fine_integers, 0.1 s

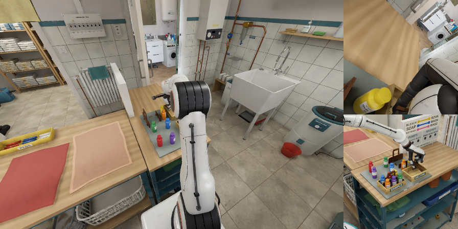R 734 -231 63, -5 -18 -98, 98 -20 -2, 0, tips 20 55 176, 24 70 177, 9 64 89, -15 61 79, -31 60 72. Base. Camera 17 116 670, 67 -35 -65, -46 -89 0
73358,-23078,6280,23445,19169,-2341,0,2034,5474,17593,2409,6965,17722,877,6407,8922,-1466,6078,7903,-3137,5952,7195,0,0,0

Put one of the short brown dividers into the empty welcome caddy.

73451,-22962,6353,23491,19492,-2452,29,2271,6945,17109,2611,5755,17323,878,6403,8930,-1503,6129,7870,-3069,5942,7190,5,0,0
